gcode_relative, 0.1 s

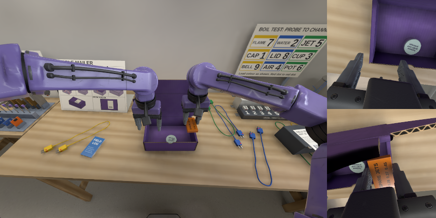R 479 -120 133, -1 -1 -100, 4 -100 1, 43. L 445 58 136, 0 -1 -100, -7 -100 1, 71. Base. Head 0 43. Camera 133 1 523, 73 0 -68, 0 -100 0

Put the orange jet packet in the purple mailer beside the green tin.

T1 G91 G1 X0.1 Y1.2 Z-23.3 A0.0 B0.0 C-0.6 S33.4
T2 G91 G1 X-1.0 Y23.4 Z-1.0 A-0.1 B0.0 C-0.9 S74.9
